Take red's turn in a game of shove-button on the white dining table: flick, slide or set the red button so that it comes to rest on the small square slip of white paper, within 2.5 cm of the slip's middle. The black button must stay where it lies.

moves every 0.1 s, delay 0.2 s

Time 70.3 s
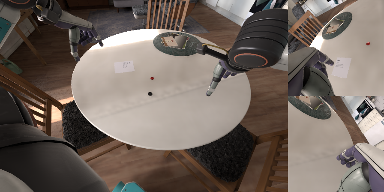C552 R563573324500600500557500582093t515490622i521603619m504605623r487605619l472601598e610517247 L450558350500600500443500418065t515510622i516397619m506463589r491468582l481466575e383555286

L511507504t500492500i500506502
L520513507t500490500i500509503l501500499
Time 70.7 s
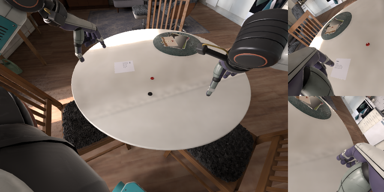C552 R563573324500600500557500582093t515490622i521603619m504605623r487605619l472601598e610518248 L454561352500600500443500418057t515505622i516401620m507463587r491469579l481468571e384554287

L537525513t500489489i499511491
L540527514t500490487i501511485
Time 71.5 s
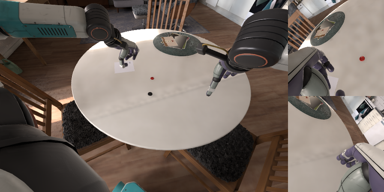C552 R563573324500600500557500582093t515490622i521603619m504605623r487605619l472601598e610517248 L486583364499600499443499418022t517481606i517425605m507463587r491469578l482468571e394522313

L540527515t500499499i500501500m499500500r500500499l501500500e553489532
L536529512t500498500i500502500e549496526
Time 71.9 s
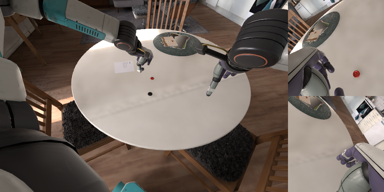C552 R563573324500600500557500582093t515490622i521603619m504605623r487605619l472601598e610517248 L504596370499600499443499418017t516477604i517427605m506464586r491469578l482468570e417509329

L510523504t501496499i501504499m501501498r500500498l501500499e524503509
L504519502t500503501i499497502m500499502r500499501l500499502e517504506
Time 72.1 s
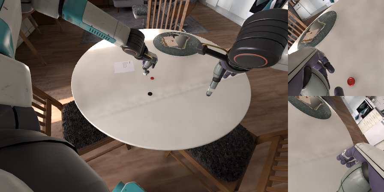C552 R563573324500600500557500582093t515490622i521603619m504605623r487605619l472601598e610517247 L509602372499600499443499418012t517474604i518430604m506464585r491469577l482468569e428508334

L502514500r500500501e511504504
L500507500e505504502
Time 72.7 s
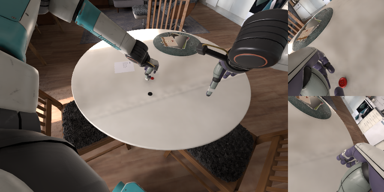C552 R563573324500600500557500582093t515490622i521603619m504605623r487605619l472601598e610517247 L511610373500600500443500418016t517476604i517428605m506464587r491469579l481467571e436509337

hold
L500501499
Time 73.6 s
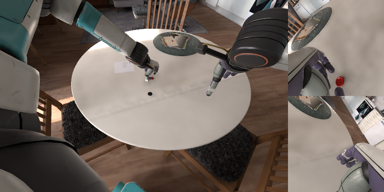C552 R563573324500600500557500582093t515490622i521603619m504605623r487605619l472601598e610517247 L511612372500600500443500418016t517477604i517428605m506464587r491469579l482468570e437510337

L500504500e505498501
L500504500e503501501
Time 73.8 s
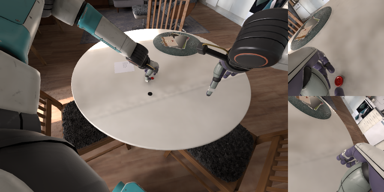C552 R563573324500600500557500582093t515490622i521603619m504605623r487605619l472601598e610517247 L511614372500600500443500418016t517477604i517428605m506464587r491469579l482468570e438511337

L500504500e502503501
L500505500
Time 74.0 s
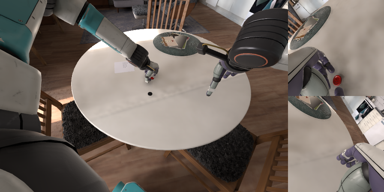C552 R563573324500600500557500582093t515490622i521603619m504605623r487605619l472601598e610517247 L511615372500600500443500418016t517477604i517428605m506464587r491469579l482468570e439510338

L499506499
R500500500 L500500500500500500500
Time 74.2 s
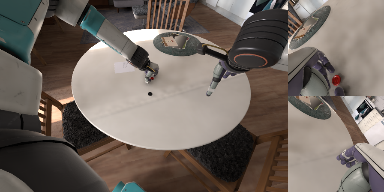C552 R563573324500600500557500582093t515490622i521603619m504605623r487605619l472601598e610518248 L512616373500600500443500418016t517477604i517428605m506464587r491469579l482468570e439511338

L499499499
Li499498501
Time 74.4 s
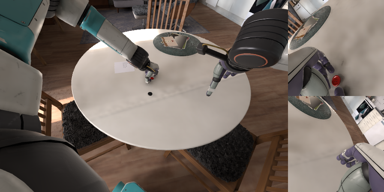C552 R563573324500600500557500582093t515490622i521603619m504605623r487605619l472601598e610517248 L512616373500600500443501418016t517477604i517429604m506464587r491469579l482468570e439511338

hold
hold
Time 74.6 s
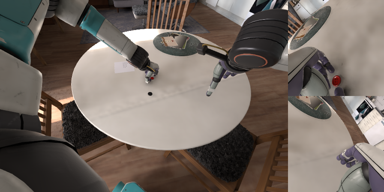C552 R563573324500600500557500582093t515490622i521603619m504605623r487605619l472601598e610518247 L512615373500600500443500418016t517477604i517428605m506464587r491469579l482468570e439511338

Li500500501
Lt500499500
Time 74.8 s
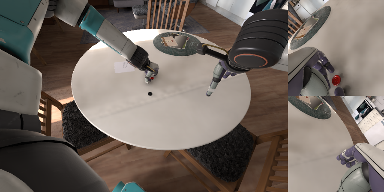C552 R563573324500600500557500582093t515490622i521603619m504605623r487605619l472601598e610518247 L512615372500600500443500418016t517477604i517427605m506464587r491469579l482468570e439511338

Lt500496500i500504501
Lt500495500i500505500
Li501505500
Li501505499
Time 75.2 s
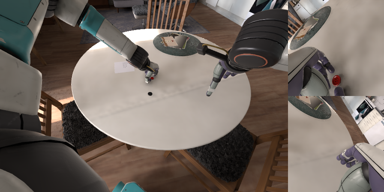C552 R563573324500600500557500582093t515490622i521603619m504605623r487605619l472601598e610518247 L512615373500600500443501418014t517475604i517429606m506464587r491469579l482468570e439511338

Lt501498500i501505500
Lt500498500i500505500
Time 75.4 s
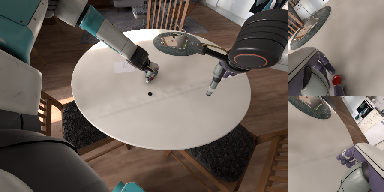C552 R563573324500600500557500582093t515490622i521603619m504605623r487605619l472601598e610518247 L512615373500600500443500418010t517473604i518432605m506464587r491469579l482468570e439511338

Lt500498500i500505500
Lt500497500i501505499
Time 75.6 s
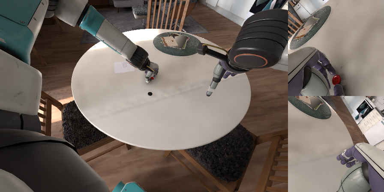C552 R563573324500600500557500582093t515490622i521603619m504605623r487605619l472601598e610518247 L511615372500600500443500418007t518471604i518435605m506464587r491469579l482468570e439511338

Lt500497500i501505499
Lt500500499i500501499r500500499
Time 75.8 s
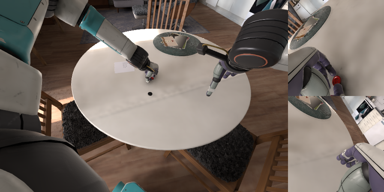C552 R563573324500600500557500582093t515490622i521603619m504605623r487605619l472601598e610518247 L511615372500600500443500418004t517470604i518437605m506464587r491469579l482468570e439511338

Lt500498498i500503498m500501498r500501497l501500499
Lm500502496r500501496l501501496
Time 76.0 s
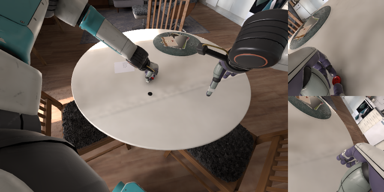C552 R563573324500600500557500582093t515490622i521603619m504605623r487605619l472601598e610518247 L511615372500600500443500418003t517469605i519439604m506464587r491469579l482468570e439511338

L500500500t501496498i501504498m500502496r500501496l502501496
Lm500502496r500501496l502501496
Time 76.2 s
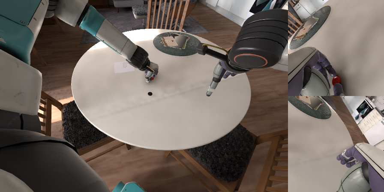C552 R563573324500600500557500582093t515490622i521603619m504605623r487605619l472601598e610518247 L511616372500600500443500418003t517470604i519439604m506464586r491469578l482468570e439511338

Lm500502496r500501496l502500496
Lt499497498m500502496r500501496l501501496
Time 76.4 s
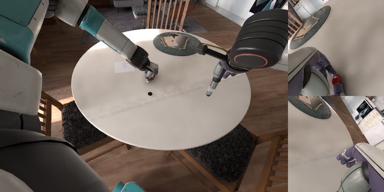C552 R563573324500600500557500582093t515490622i521603619m504605623r487605619l472601598e610518247 L511616372500600500443500418002t518469604i519439604m506465583r491470575l483469567e439511338

L500499500m500501496r500501496l501501496
L500497500m500501496r500501496
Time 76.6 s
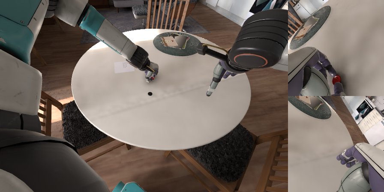C552 R563573324500600500557500582093t515490622i521603619m504605623r487605619l472601598e610518247 L511616372500600500443500418001t519468604i519439604m507466581r491470573l483469564e439511338

L500494499m500501496r500501496l500500498
L500490499
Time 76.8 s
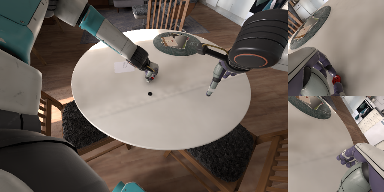C552 R563573324500600500557500582093t515490622i521603619m504605623r487605619l472601598e610518247 L511615372500600500443500418000t518468605i519438604m507467578r491471571l483470561e439511338

L500488500m500500497r500500497l500499499
L500488500
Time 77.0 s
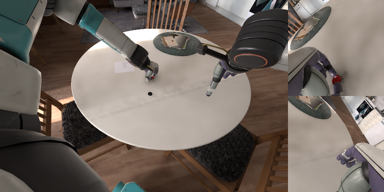C552 R563573324500600500557500582093t515490622i521603619m504605623r487605619l472601598e610518247 L511614372500600500443500418000t518468605i519438604m507468576r492472569l483470560e439510338

L500487499
L500491499m500500498r500500497
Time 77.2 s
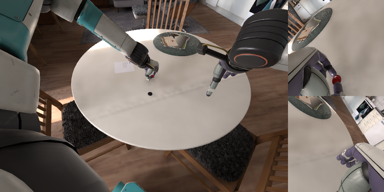C552 R563573324500600500557500582093t515490622i521603619m504605623r487605619l472601598e610518247 L511611372500600500443500418000t518468605i519438604m507468575r492472568l483469559e438508337

L500496500
hold
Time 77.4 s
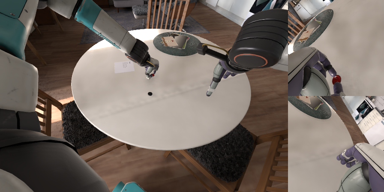C552 R563573324500600500557500582093t515490622i521603619m504605623r487605619l472601598e610518247 L512608372500600500443500418000t518468605i519438604m507468574r492471568l483469559e438506337

hold
hold
hold
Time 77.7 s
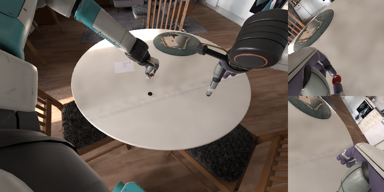C552 R563573324500600500557500582093t515490622i521603619m504605623r487605619l472601598e610518247 L511608372500600500443500418000t518468605i519438604m507468572r492471567l483469559e438505336

L494494503
L487488508
L478486513
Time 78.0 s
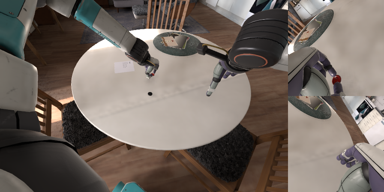C552 R563573324500600500557500582093t515490622i521603619m504605623r487605619l472601598e610518247 L511608372500600500443500418000t518468605i519438604m507468572r492471567l483469559e438505336

L470486518
L463490523
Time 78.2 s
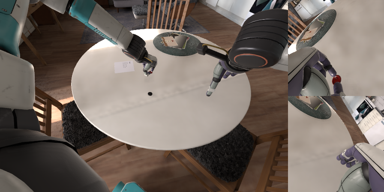C552 R563573324500600500557500582093t515490622i521603619m504605623r487605619l472601598e610518247 L508605375500600500443500418000t518468605i519438604m507468572r492471567l483469559e435503335

L459495526
L458498527
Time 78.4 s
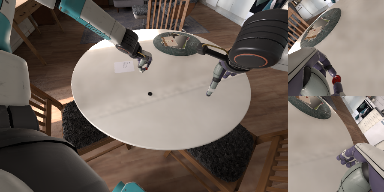C552 R563573324500600500557500582093t515490622i521603619m504605623r487605619l472601598e610518247 L500602379500600500443500418000t518468605i519438604m507468572r492471567l483469559e431501333

L457499527
L457501527500500501500
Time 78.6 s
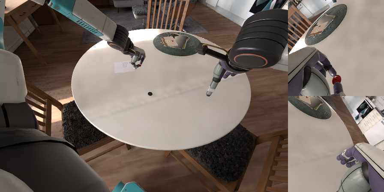C552 R563573324500600500557500582093t515490622i521603619m504605623r487605619l472601598e610518247 L491602385501600500443500418000t518468605i519438604m507468572r492471567l483469559e428499331

L459504526
L468513521
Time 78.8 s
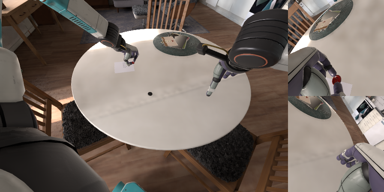C552 R563573324500600500557500582093t515490622i521603619m504605623r487605619l472601598e610518247 L481602392501600500443500418000t518468605i519438604m507468572r492471567l483469559e427496330

L477521514
L487522507
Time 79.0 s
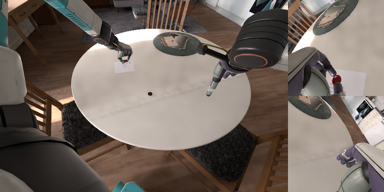C552 R563573324500600500557500582093t515490622i521603619m504605623r487605619l472601598e610518247 L472603397500600500443500418000t518468605i519438604m507468572r492471567l483469559e431494331

L496517502
L500512500
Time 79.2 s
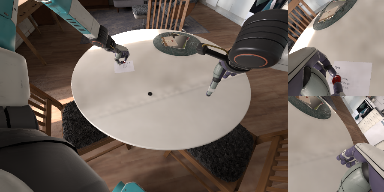C552 R563573324500600500557500582093t515490622i521603619m504605623r487605619l472601598e610518247 L468608400500600500443500418000t518468605i519438604m507468572r492471567l483469559e432498332

L500509500
L500506500
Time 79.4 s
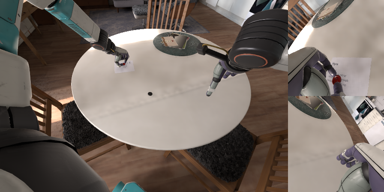C552 R563573324500600500557500582093t515490622i521603619m504605623r487605619l472601598e610518247 L468612400500600500443500418000t518468605i519438604m507468572r492471567l483469559e431502333

L500504499
L500503499
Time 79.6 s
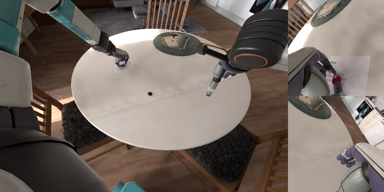C552 R563573324500600500557500582093t515490622i521603619m504605623r487605619l472601598e610518247 L468614400500600500443500418000t518468605i519438604m507468572r492471567l483469559e430504334

L500502500
hold
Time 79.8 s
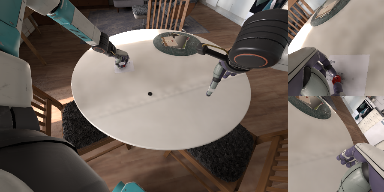C552 R563573324500600500557500582093t515490622i521603619m504605623r487605619l472601598e610518247 L468615400500600500443500418000t518468605i519438604m507468572r492471567l483469559e429505334

hold
Lt499499499i501504498
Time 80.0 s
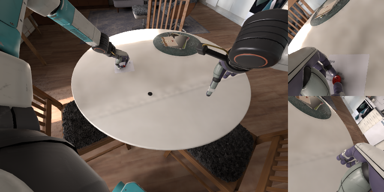C552 R563573324500600500557500582093t515490622i521603619m504605623r487605619l472601598e610518247 L468615400500600500443500418000t518468605i519438604m507468572r492471567l483469559e429506334

Li500501499r500500499
Lt500501500i500499500r500499500l501500500
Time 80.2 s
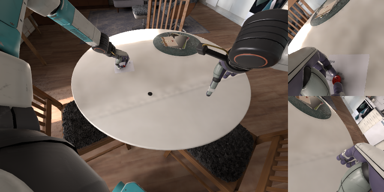C552 R563573324500600500557500582093t515490622i521603619m504605623r487605619l472601598e610518247 L468615400500600500443500418000t518468605i519438604m507468572r492471567l483469559e429506334

Lr499500500l500500499
Lt501502500i500499500r500500499l499500500
